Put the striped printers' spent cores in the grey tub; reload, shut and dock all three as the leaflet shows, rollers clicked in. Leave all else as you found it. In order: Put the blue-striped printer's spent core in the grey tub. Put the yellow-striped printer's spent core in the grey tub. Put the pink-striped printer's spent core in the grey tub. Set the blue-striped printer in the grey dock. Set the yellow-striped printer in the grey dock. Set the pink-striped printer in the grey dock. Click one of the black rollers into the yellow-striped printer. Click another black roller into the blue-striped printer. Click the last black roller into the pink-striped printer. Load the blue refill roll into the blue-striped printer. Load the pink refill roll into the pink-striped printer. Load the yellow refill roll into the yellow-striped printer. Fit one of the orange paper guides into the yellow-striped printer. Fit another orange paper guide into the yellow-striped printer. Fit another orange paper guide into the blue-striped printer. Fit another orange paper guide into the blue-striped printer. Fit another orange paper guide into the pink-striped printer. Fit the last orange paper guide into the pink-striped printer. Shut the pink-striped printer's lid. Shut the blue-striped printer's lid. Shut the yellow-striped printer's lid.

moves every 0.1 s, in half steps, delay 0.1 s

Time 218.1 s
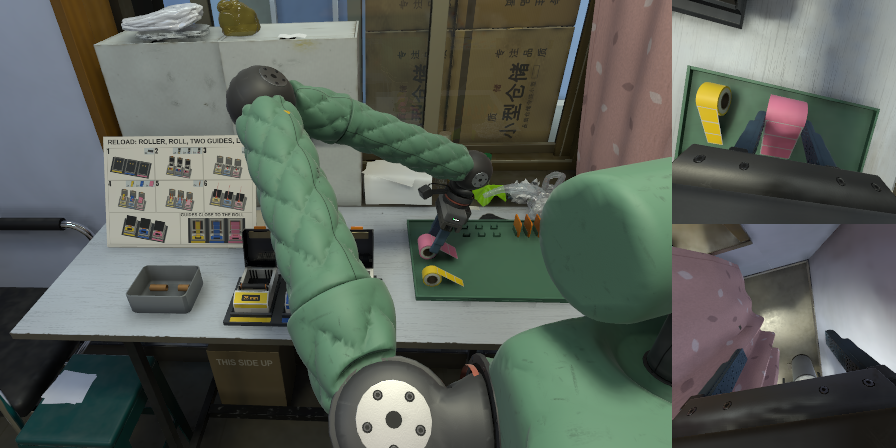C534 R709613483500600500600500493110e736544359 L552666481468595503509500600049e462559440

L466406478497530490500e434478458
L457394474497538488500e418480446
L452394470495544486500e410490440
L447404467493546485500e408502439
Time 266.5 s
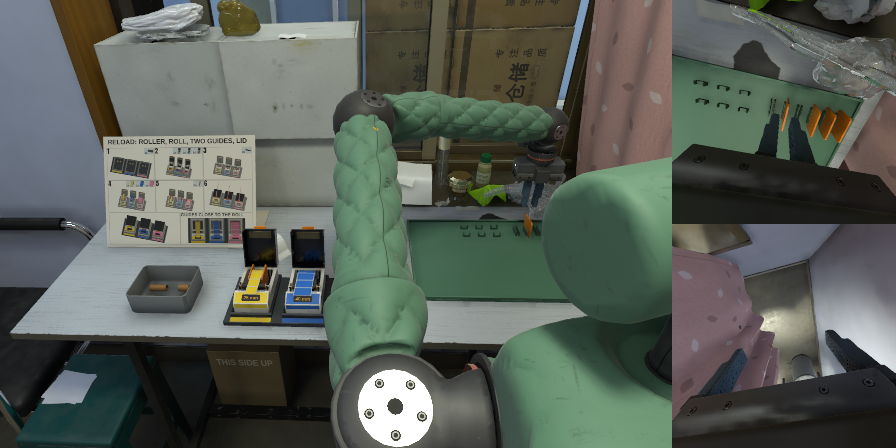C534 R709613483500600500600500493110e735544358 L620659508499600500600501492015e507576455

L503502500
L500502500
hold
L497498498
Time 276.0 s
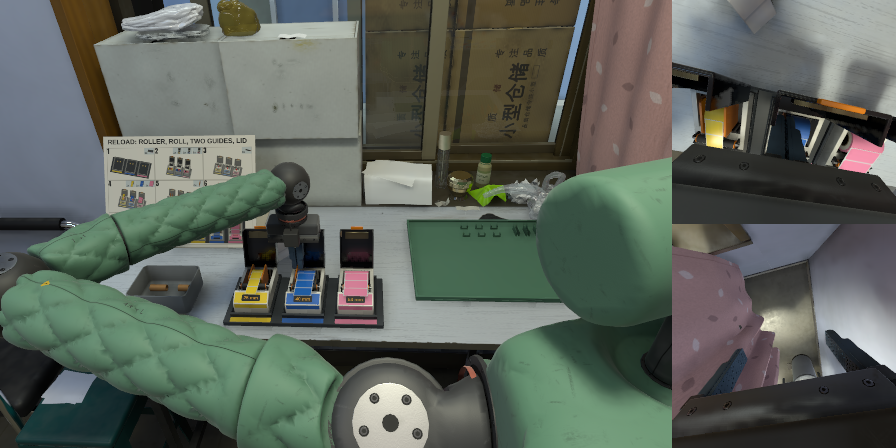C534 R709613483500600500600500493110e736544359 L469664459500600500600500493002e380600369

hold
hold
hold
L500496500500500500510
hold
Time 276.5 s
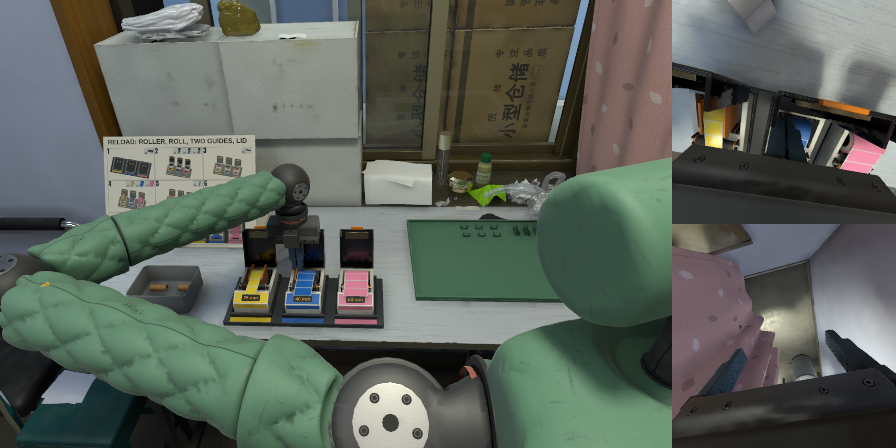C534 R709613483500600500600500493110e736544359 L469664459500600500600500493002e380600369

hold
hold
hold
hold
L502484497e508486513
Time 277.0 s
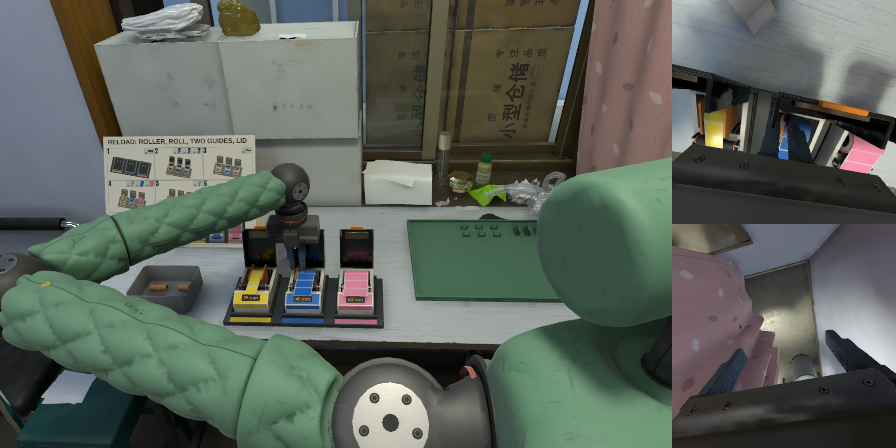C534 R709613483500600500600500493110e736544359 L469664459500600500600500493012e380600369

L502464497499500502500
L501436498
L504418498
L518408503
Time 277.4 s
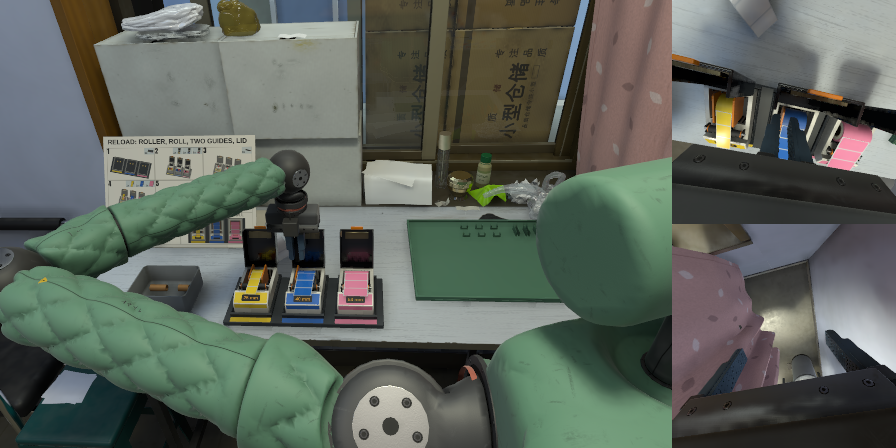C534 R709613483500600500600500493110e736544359 L470654459500600500600500493012e380598369

L537410510e524450542
L574442521e540436571
L607472530e559432599
L623492535e573438614
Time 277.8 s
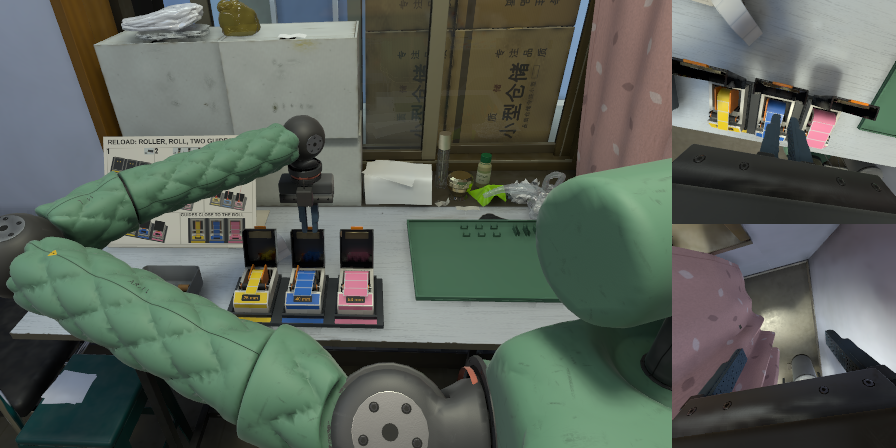C534 R709613483500600500600500493110e736544359 L481639462500600500600500493012e385589377

L623496535e576444609
L621498533e583450607
L620498532e588458603
L621498533e595462601
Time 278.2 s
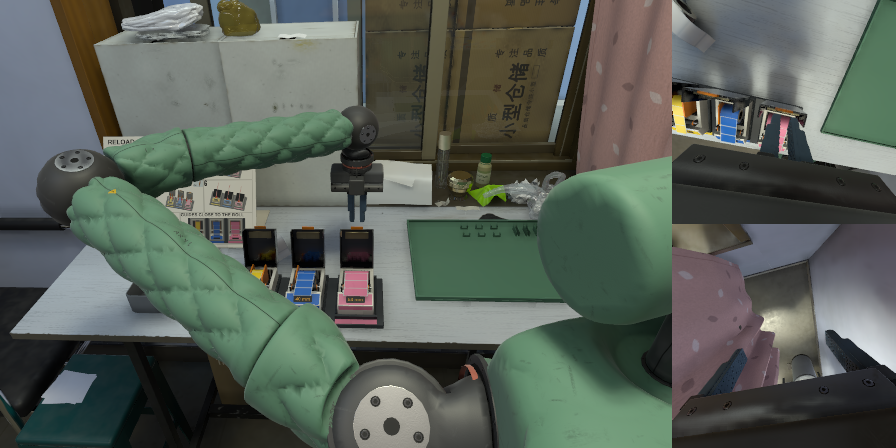C534 R709613483500600500600500493110e736544359 L508639470499600499600501493012e400576399

L622498536e600468597
L619498537e602474591
L620498535e606480586
L617498533e607484580
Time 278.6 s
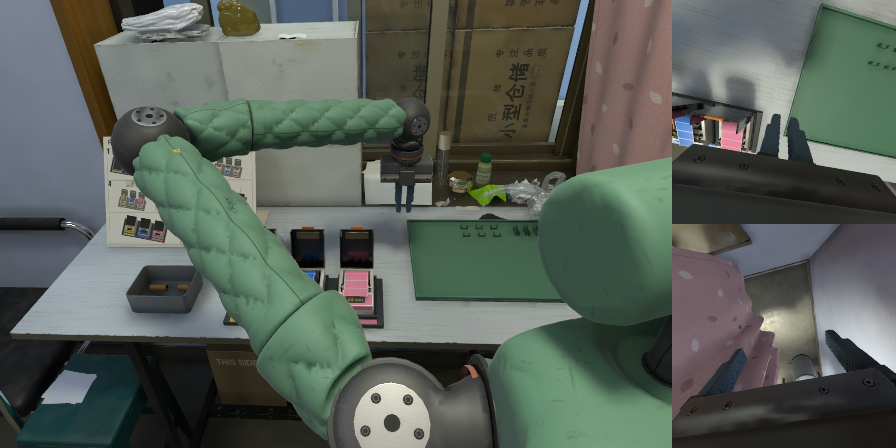C534 R709613483500600500600500493110e736544359 L535639478499600499600501493012e421567419

L619496534e613488576
L620496535e616494572
L619498537e618500565
L617498535e618500558
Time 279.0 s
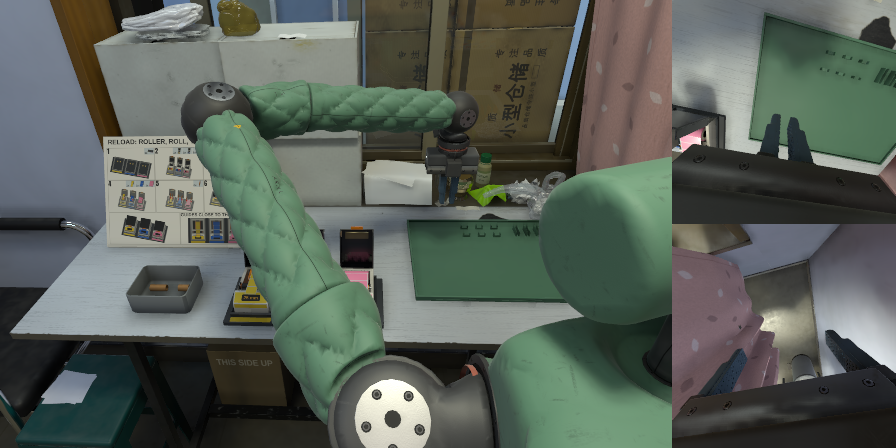C534 R709613483500600500600500493110e736544359 L566639487499600499600501493012e451563437

L616498534e619506554
L619498534e624510550
L617498535e625518546
L611504534e620524539
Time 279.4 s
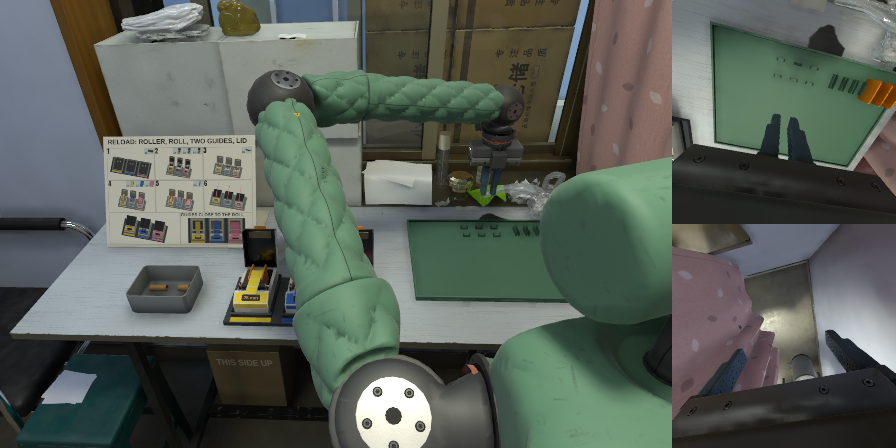C534 R709613483500600500600500493110e736544359 L589639494499600499600501493012e470562444

L605514532503502500500e617530535
L593522528e608534528
L584532526501500498503e600540525
L576540525e591544521
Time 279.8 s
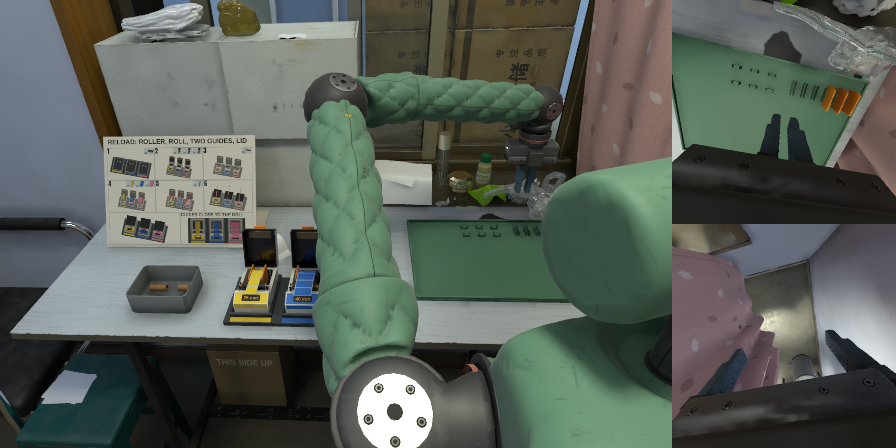C534 R709613483500600500600500493110e735543359 L612644500499600499600501492012e494566451

L568544522e583548518
L562546520e583550515
L556544518
L547536514
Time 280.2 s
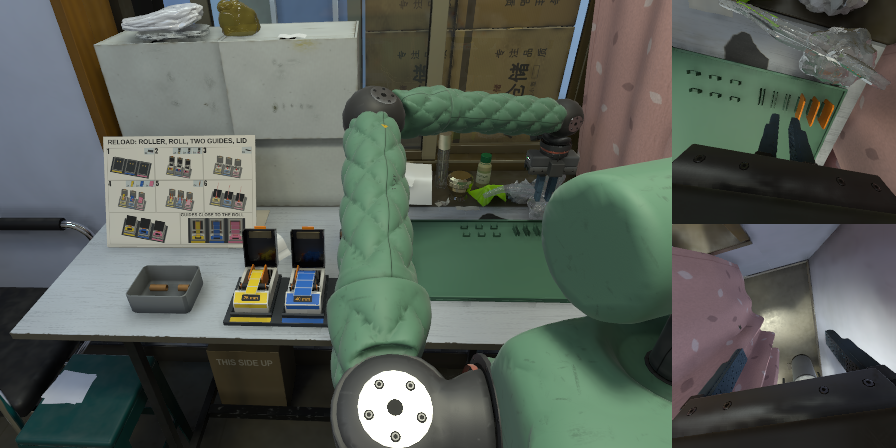C534 R709613483500600500600500493110e735543359 L627654505499600499600501492015e511574454

L535526510
L519514504
L507506500
L502502501
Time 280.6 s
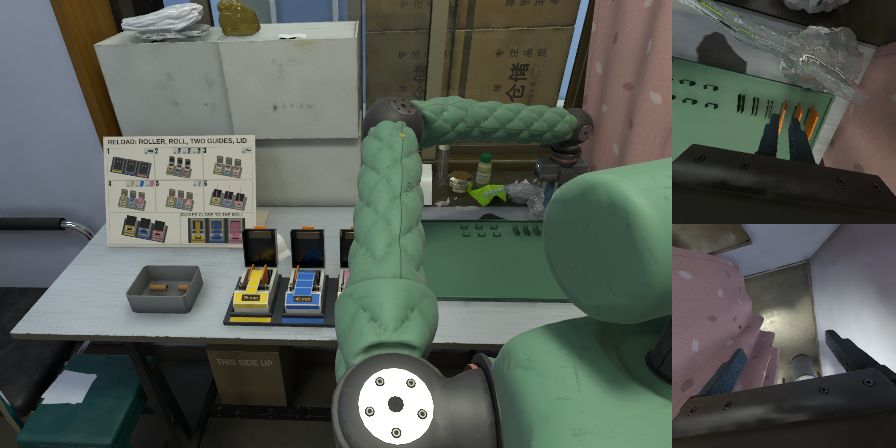C534 R709613483500600500600500493110e735543358 L634660507500600499600500492015e520579455

L500502500
hold
hold
hold
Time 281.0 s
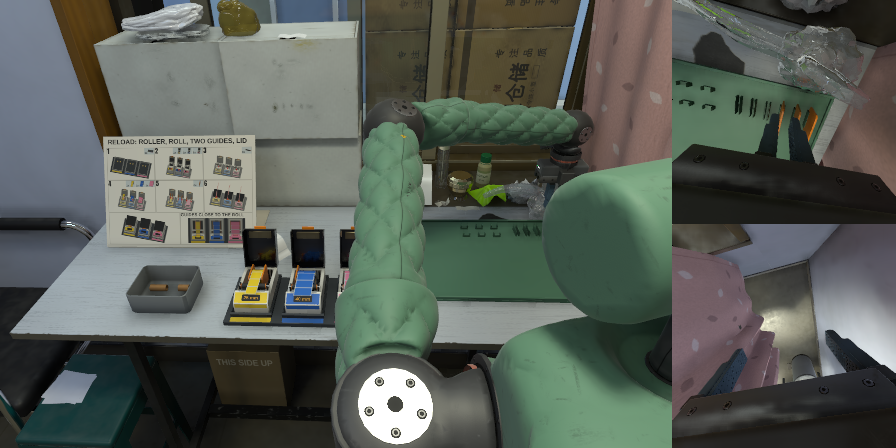C534 R709613483500600500600500493110e735543358 L635660508500600499600500492015e521580455

L497496498
hold
L497496498
L494496498
hold
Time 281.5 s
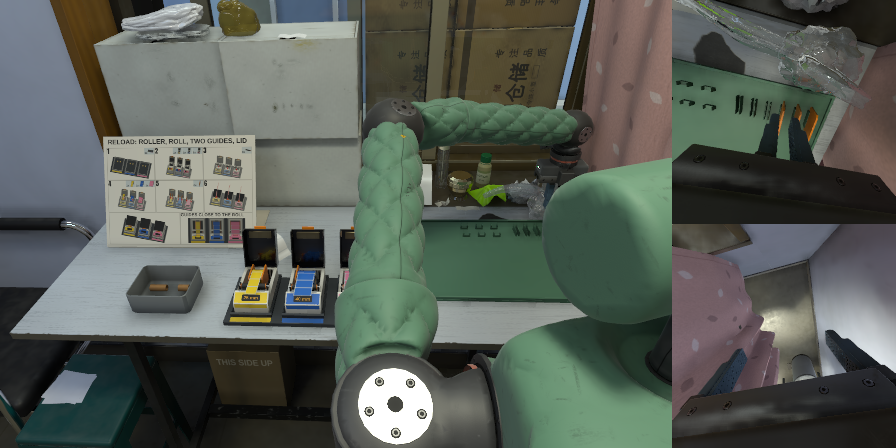C534 R709613483500600500600500493110e735543358 L634660507500600499600500492015e521580455

hold
hold
L498516499503500500500
L498534503e518528506
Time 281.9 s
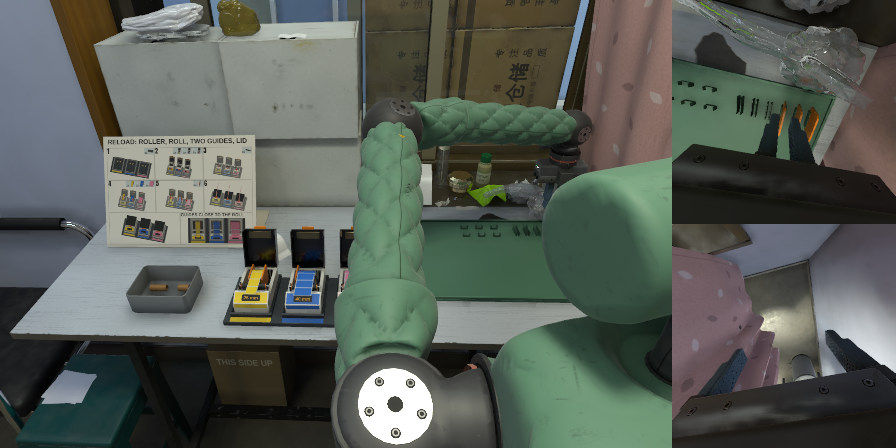C534 R709613483500600500600500493110e735543358 L634661508500600500600500492015e520580455

L496536502e518530506
L498522499e516526505
L500510497e515524503
Le516516502
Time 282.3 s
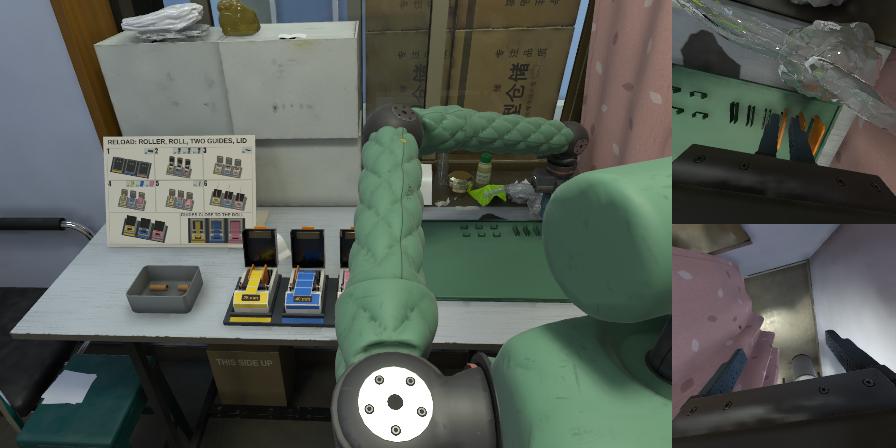C534 R709613483500600500600500493110e735543359 L634668508500600501600500492015e521583456

hold
L497496498500500500485
hold
hold
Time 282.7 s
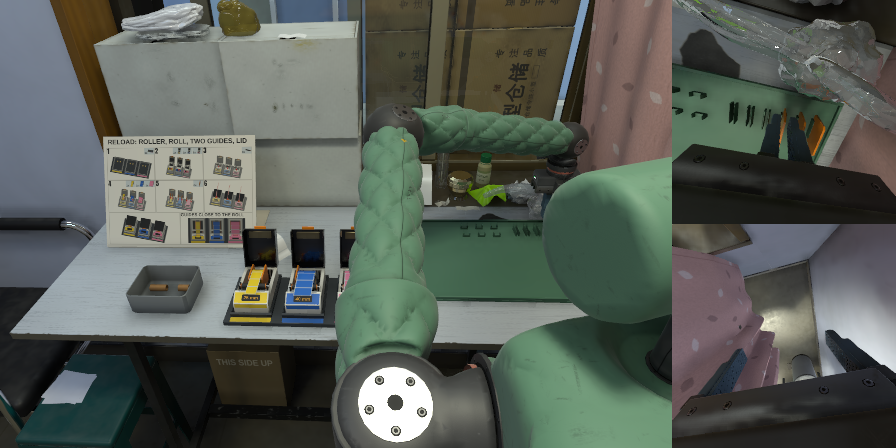C534 R709613483500600500600500493110e735543358 L634668508500600501600500492003e521583456

hold
hold
hold
L498484499
L497470498
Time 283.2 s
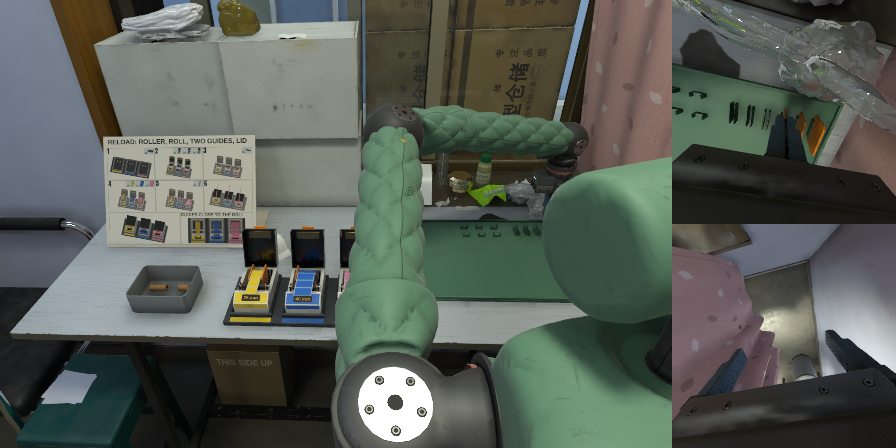C534 R709613483500600500600500493110e735543359 L634668508500600501600500492002e521583456

L494456495
L485444494
L465432487e477472494
L444424479e457460491
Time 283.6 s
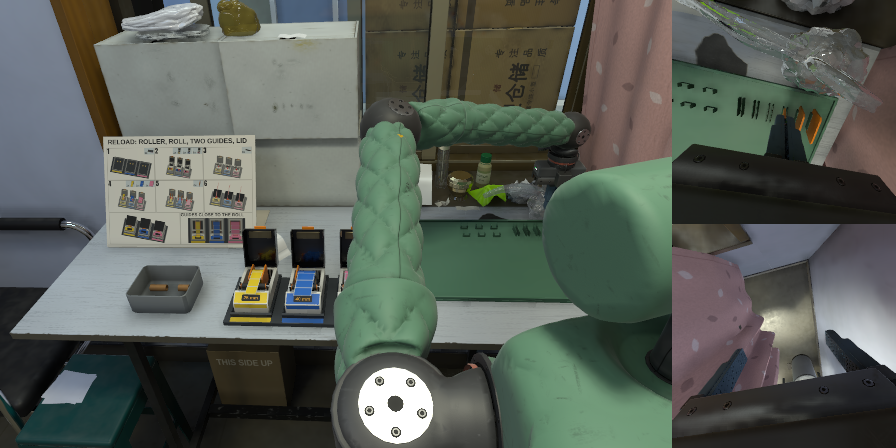C534 R709613483500600500600500493110e735543358 L633660508500600501600500492002e518579455

L429414476e439458488
L418410473e429460486
L411414470e421462483
L403426467e415468481
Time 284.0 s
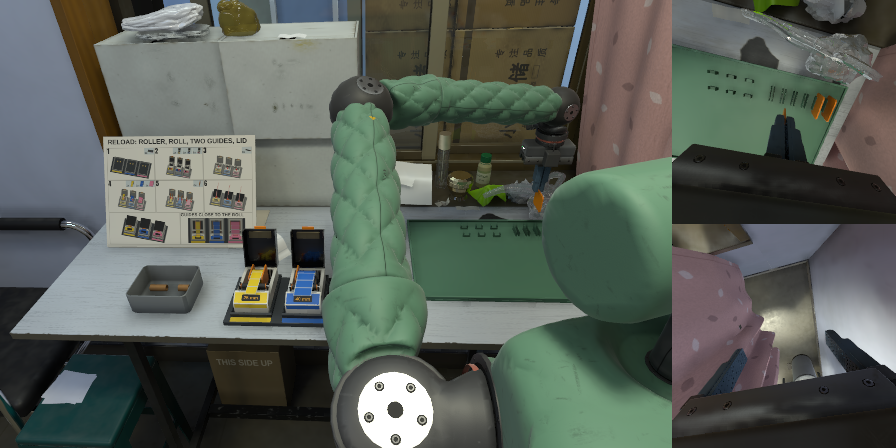C534 R709613483500600500600500493110e735543358 L619642503500600501600500492002e503567452

L394442465e408476478
L387462462e402486476
L383480460e398496473
L382492459e395504471
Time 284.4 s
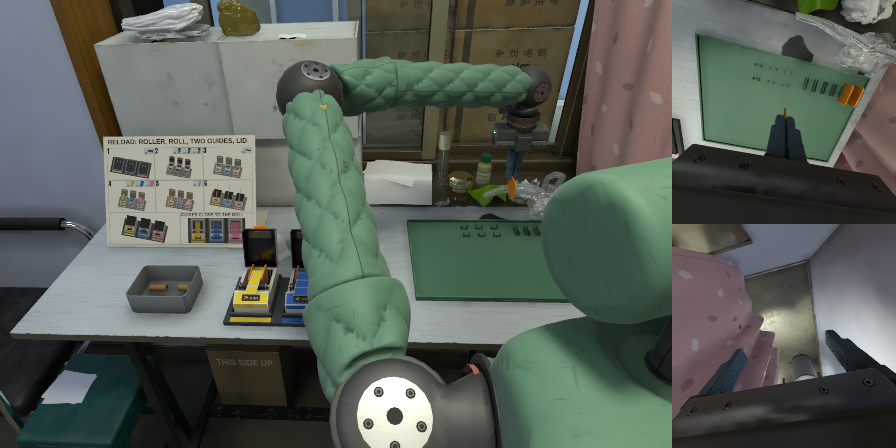C534 R709613483500600500600500493110e735543359 L596630496500600501600500492002e480559446

L377498458e393510467
L379500459e397512462
L379498459e397514458
L377498458e398518453
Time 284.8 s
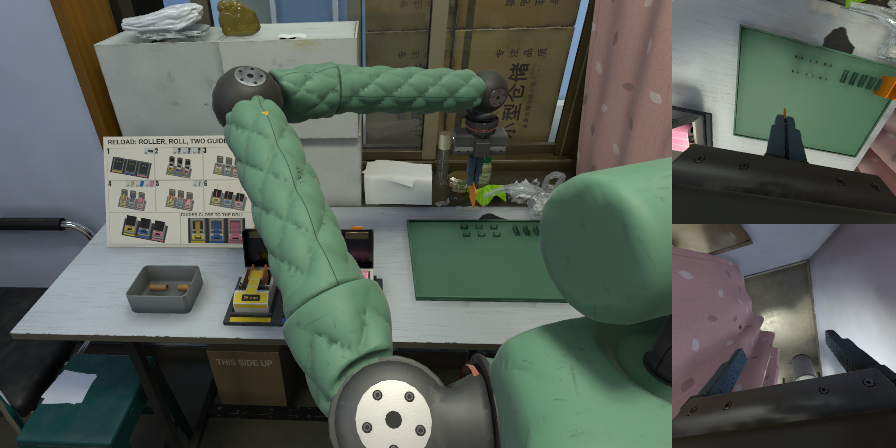C534 R709613483500600500600500493110e736544359 L571629487500600501600500492002e454559437

L377498458e400518447
L380500461e404524445
L380500461e405530441
L380500461e408532436
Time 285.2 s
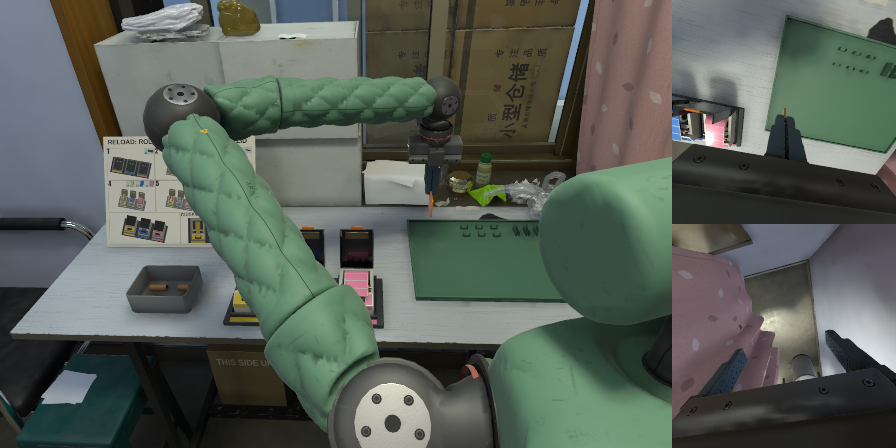C534 R709613483500600500600500493110e736544359 L544629479500600501600500492002e430562423

L380498461e410534430
L380498461e412540427
L380498461e416542422
L379500459500498500500e419544414
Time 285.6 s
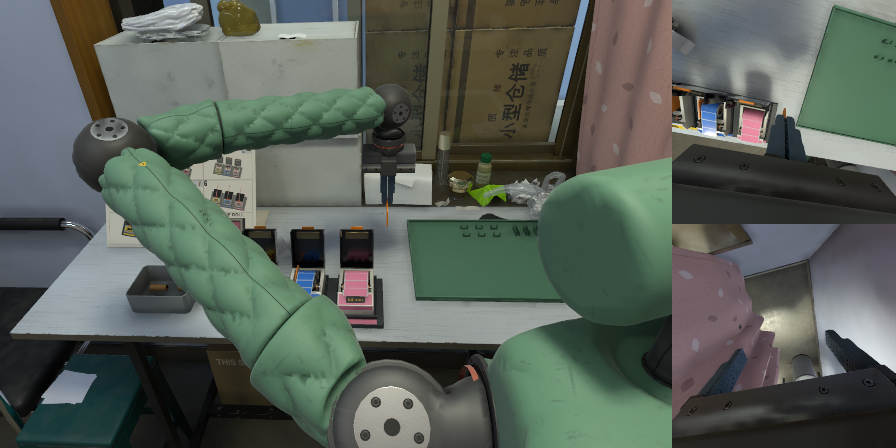C534 R709613483500600500600500493110e736544359 L519629470500600501600500492002e409569406

L382504459e428550416
L385508461e435556419
L402528469e448556433
L424548475e462554450
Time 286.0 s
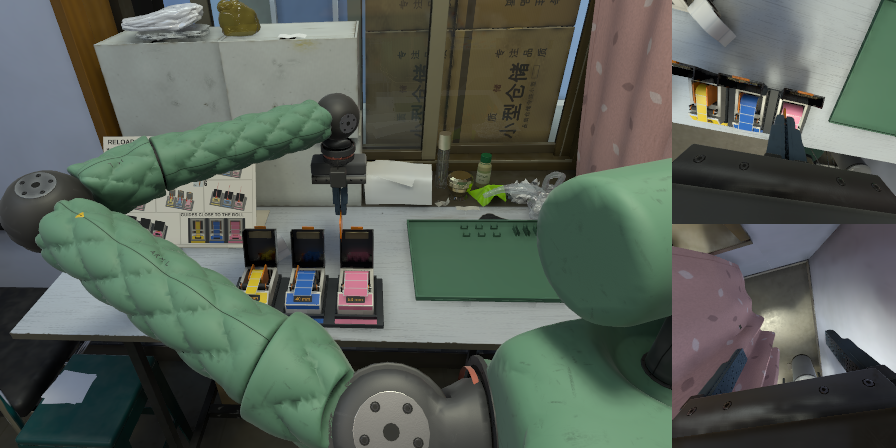C534 R709613483500600500600500493110e736544359 L493630462501600502600499493002e391580385

L450564484e477544471
L473568490e489528487
L489558495e497516500
L497542498e501514508
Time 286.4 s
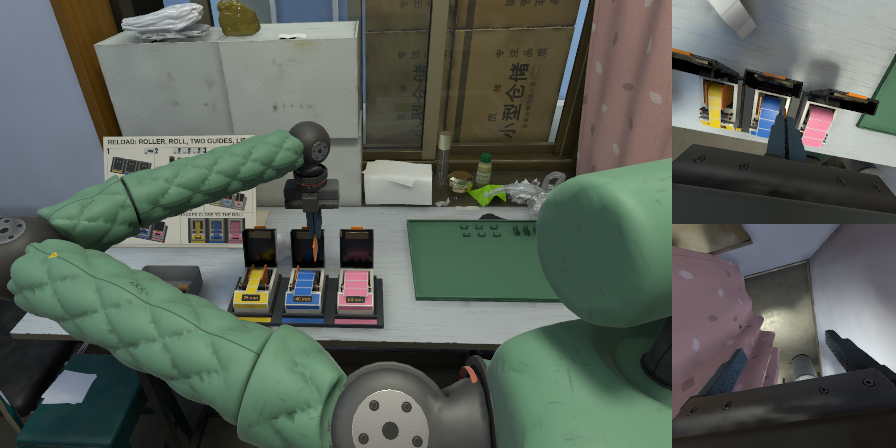C534 R709613483500600500600500493110e736544359 L480645458500600501600500493002e384591376

L500526497
L501512498
L501504498
L500502497
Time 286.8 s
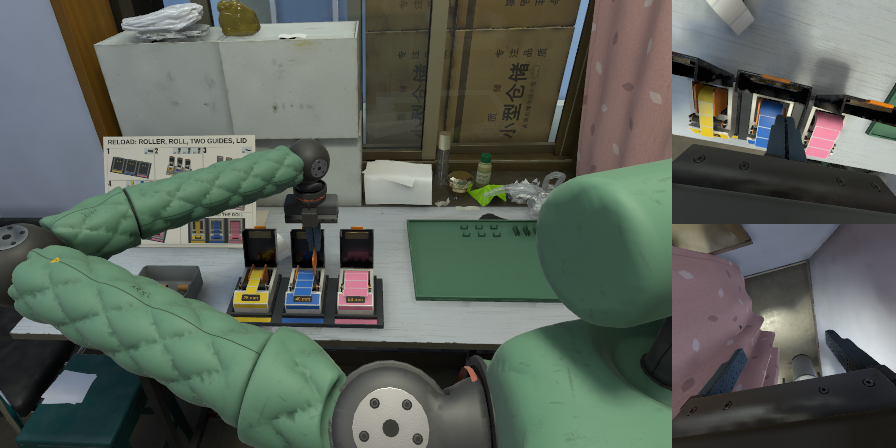C534 R709613483500600500600500493110e736544359 L480651458500600501600500493002e384593376

L500500497
hold
L501498498
hold
hold
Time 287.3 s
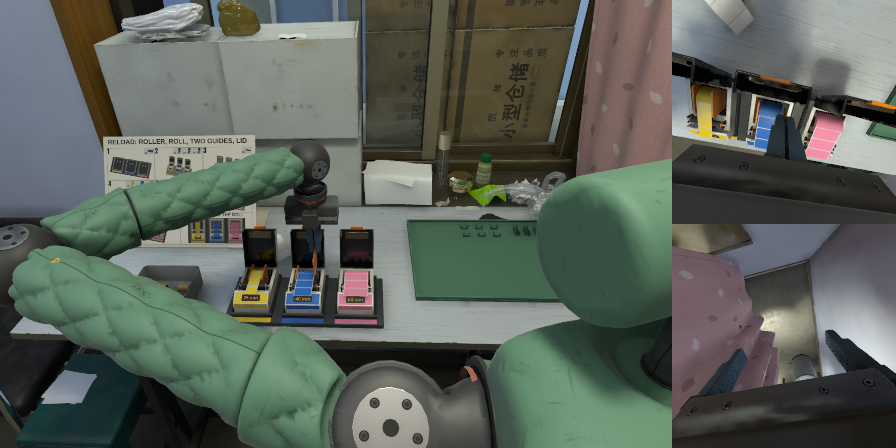C534 R709613483500600500600500493110e736544359 L480651458500600501600500493002e384593376

hold
hold
L501498498
hold
L501498498
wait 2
L501502496
L500508493499500502500
L499512494
